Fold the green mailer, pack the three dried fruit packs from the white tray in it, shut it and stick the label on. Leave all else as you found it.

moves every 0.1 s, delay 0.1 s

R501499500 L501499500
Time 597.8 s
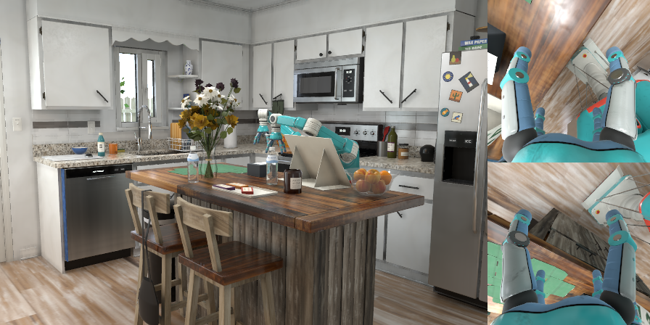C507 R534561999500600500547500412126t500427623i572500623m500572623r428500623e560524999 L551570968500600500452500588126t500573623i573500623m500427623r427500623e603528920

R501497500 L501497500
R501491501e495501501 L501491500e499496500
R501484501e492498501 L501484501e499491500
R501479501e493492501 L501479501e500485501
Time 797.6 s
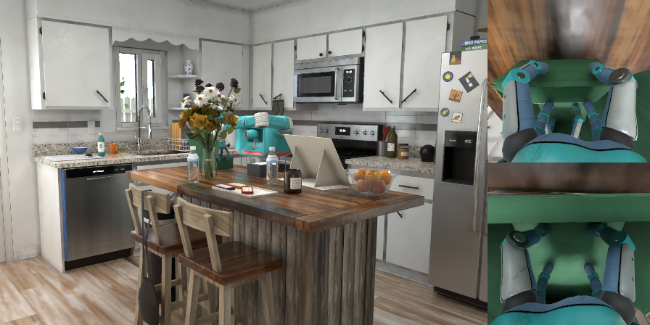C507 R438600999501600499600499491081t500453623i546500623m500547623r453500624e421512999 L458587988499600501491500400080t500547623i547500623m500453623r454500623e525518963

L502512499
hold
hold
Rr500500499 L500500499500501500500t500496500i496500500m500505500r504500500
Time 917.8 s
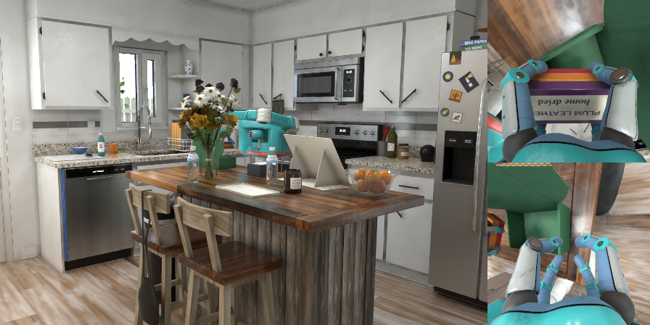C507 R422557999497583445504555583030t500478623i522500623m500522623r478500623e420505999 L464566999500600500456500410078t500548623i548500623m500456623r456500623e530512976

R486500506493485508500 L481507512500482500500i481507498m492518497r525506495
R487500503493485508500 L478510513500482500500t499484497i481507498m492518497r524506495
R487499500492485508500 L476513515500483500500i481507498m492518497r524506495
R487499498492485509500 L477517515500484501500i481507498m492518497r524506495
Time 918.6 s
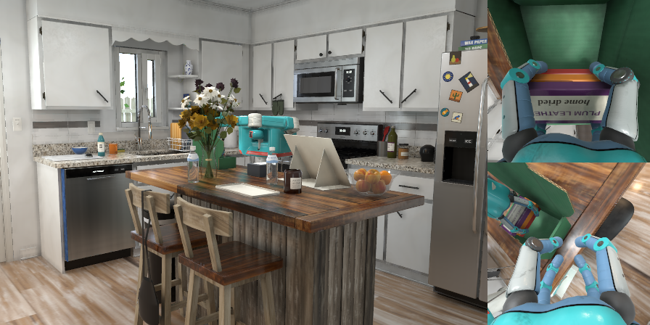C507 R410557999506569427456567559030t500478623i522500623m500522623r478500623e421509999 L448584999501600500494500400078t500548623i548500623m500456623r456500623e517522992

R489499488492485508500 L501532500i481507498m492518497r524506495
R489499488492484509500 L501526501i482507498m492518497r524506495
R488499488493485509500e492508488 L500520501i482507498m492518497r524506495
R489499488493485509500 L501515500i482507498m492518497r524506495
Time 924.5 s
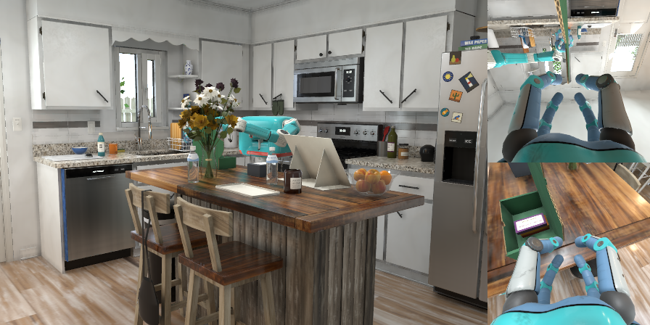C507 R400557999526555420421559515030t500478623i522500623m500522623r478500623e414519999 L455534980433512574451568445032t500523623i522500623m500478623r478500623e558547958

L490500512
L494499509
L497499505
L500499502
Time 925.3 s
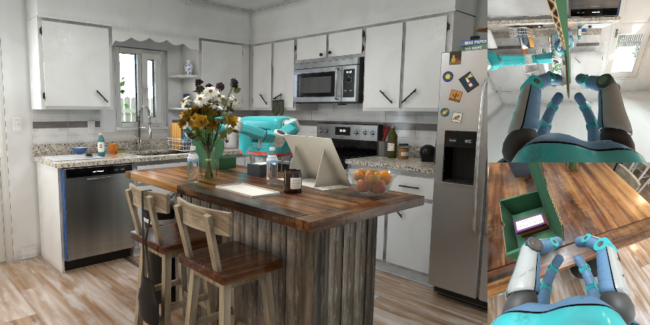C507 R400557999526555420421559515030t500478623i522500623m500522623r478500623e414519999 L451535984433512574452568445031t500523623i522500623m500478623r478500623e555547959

Lt500495500i495500500m500505500
Lt500495500i495500500m500505500r504500500
Lt500495500i495500500m500505500r504500500
Lt500495500i495500500m500505500r504500500
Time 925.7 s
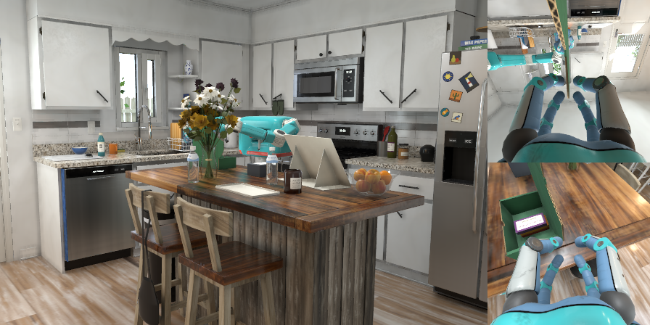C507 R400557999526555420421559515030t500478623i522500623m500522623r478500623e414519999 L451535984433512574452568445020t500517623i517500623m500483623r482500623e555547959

Lt500495500i494500500m500505500r504500500
Lt500495500i494500500m500505500r504500500
Lt500495500i494500500m500505500r504500500
Lt500495500i494500499m500505500r504500500
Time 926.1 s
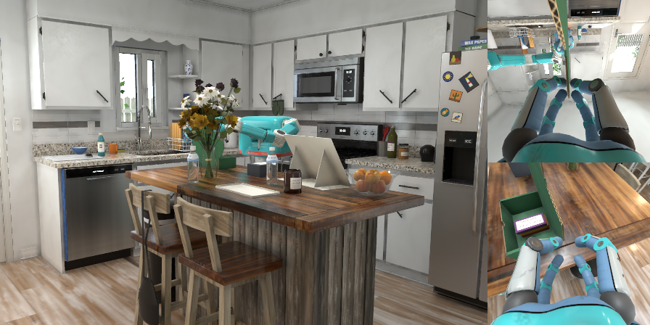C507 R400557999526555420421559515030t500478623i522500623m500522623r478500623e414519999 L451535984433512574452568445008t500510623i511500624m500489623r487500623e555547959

Lt500498500i498500499m500506500r504500500
Lt500500499i499500499m500506500r505500500
Lt500498499i496500499m500503499r501500500
Lt500484491i478500486m500520486r519500488
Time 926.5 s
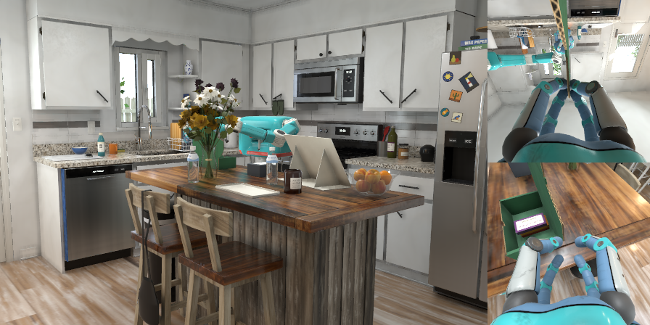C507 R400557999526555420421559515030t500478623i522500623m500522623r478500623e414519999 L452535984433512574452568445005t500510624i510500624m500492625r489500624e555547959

Lt500473481i463500469m500534468r533500471
Lt500467470i458500452m500540452r540500455
L502498502498500502500t500469471i459500454m500539454r538500458
L508499507492500508500t500470472m500539455
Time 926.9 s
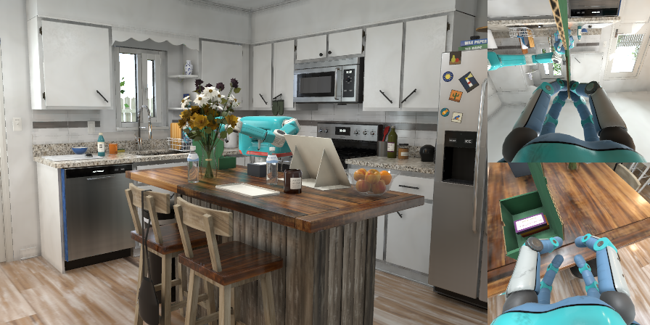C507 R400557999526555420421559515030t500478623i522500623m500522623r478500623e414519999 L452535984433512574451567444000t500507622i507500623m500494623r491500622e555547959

L515500513486500516500
L520503517481500522500t500470473
L520505517478500525500
L516506514478499525500
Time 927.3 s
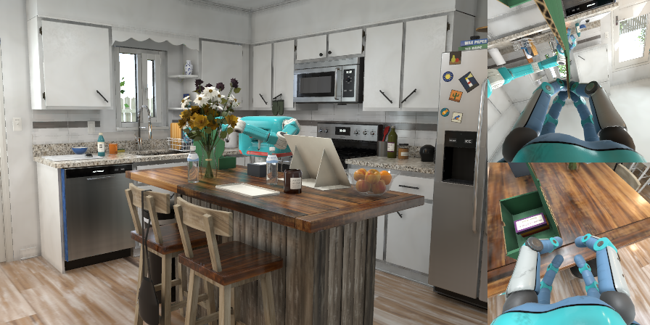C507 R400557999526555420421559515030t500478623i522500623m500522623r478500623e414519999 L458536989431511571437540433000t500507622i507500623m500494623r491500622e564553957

L512508510478499525500
L510509508478499525500
L509510507479500524500e508526509
L508511506479500524500
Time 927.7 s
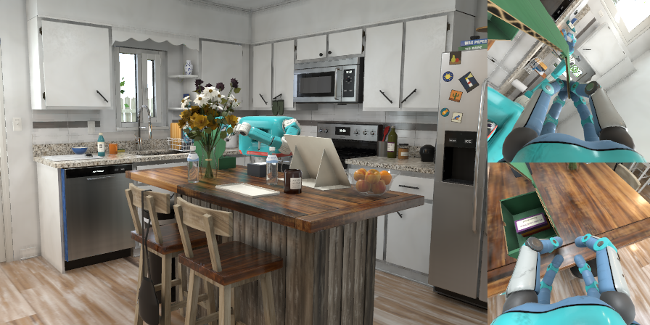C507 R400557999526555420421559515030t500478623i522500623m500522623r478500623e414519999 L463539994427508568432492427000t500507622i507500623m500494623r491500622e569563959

L507512505479500524500
L505513504479499525500
L504514503479499525500
L503514502479500524500
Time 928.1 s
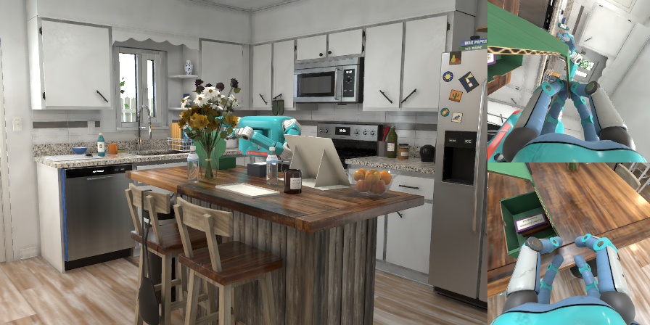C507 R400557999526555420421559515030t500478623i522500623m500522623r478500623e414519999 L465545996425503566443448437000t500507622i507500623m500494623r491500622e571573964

L502514502479500524500
L501514501479500524500
L500514499479500524500
L498513498479500525500
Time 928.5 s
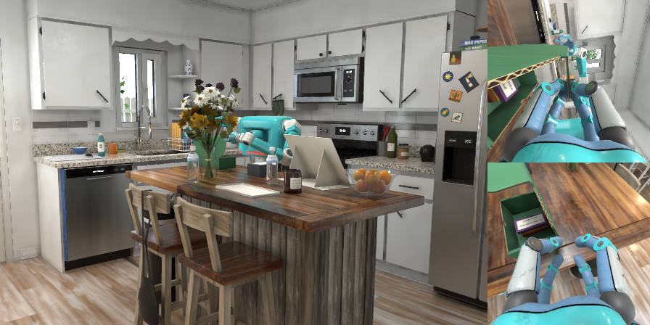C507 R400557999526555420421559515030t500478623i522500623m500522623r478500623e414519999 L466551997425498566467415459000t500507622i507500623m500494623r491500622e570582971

L497512497479500525500
L496511496479500524500
L495510495479500524500
L494509495479500525500
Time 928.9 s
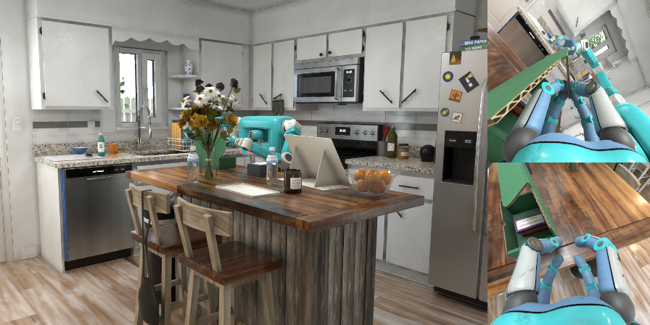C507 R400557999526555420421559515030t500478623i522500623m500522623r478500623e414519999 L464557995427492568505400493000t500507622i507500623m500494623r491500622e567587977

L494507495482500522500
L500500500497500504500
L505493504511500488500
L506493505511500488500
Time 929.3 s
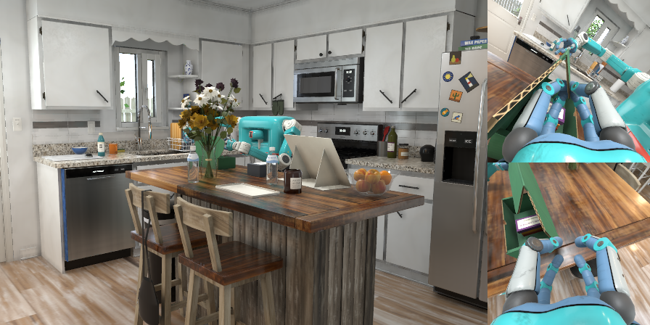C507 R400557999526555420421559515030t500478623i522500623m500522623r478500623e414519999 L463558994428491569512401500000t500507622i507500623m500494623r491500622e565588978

hold
hold
hold
L501495501505500495500t500483489i474500481m500525481r524500483
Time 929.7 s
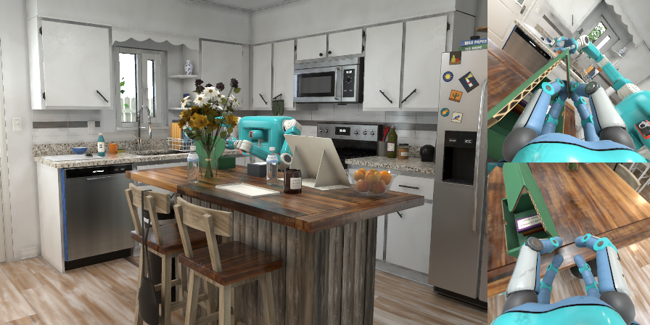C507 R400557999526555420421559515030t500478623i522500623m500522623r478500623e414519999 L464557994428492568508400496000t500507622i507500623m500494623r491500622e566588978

L501492502510500489500t500501500i499500500m500501500r501500500
L501491502512500487500t500502500i501500500m500499500r499500500
L501491502513500487500t500502500i503500500m500497500r497500500
L502489501516500483500t500503499i503500499m500497499r497500499
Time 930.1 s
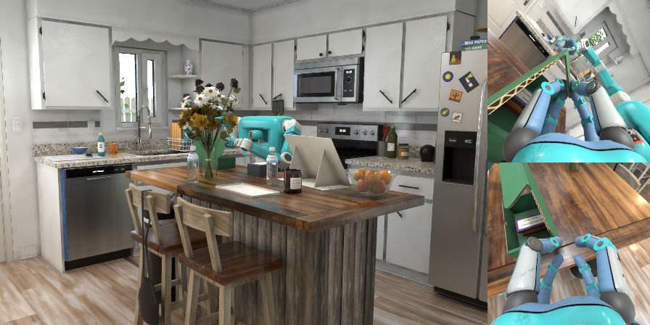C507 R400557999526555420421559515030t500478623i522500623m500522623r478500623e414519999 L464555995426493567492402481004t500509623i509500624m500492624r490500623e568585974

L502486500519500478500t500507499i509500499m500490499r492500499e504487487
L503484496521500476500t500513499i514500499m500485499r486500500
L505484491522500476500t500511500i512500500m500488500r485500500
L509483486522501476500t500506501i507500501m500493501r487500501
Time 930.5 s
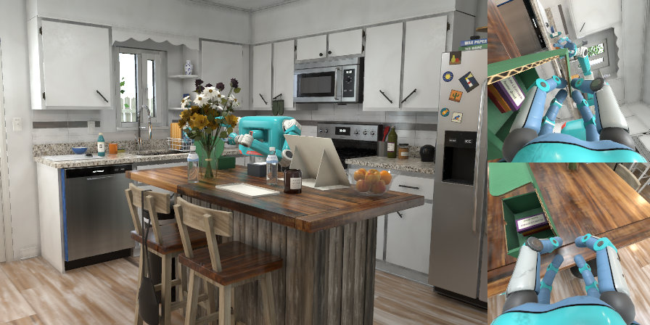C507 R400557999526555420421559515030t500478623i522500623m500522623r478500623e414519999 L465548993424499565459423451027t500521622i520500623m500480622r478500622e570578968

L514484481520501477500r496500501
L519486473516500481500r503500501
L522489469509501487500i499500500r506500500
L518495471493503497500r505500500
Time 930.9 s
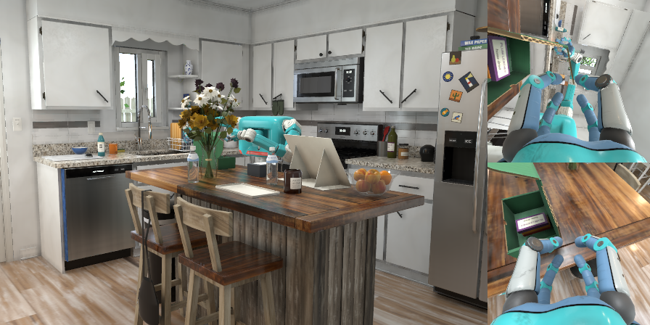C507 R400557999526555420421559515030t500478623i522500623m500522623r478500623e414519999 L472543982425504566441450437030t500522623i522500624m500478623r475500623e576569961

L511501477479505505500
L504506484473506509500
L500507489472506511500
L499507491472506511500
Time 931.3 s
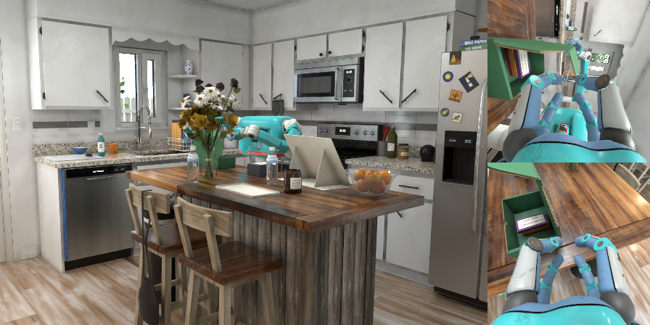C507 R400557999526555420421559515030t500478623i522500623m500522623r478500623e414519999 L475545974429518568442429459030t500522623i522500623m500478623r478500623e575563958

L499507493472506511500
L499507493472506512500
L499507493472506512500
L498506493472506511500
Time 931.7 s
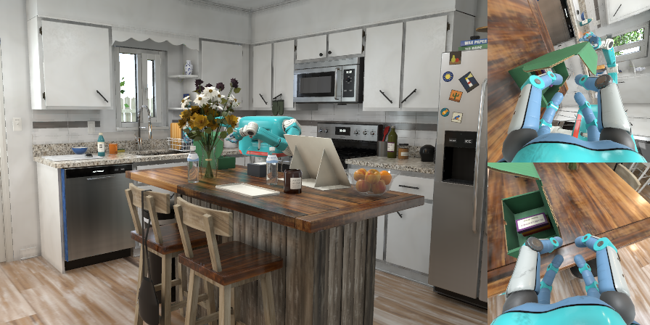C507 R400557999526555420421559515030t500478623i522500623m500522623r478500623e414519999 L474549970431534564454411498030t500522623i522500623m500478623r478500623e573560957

L498507494472506511500
L499507494472506512500
L499507494472505512500
L499507493472505512500
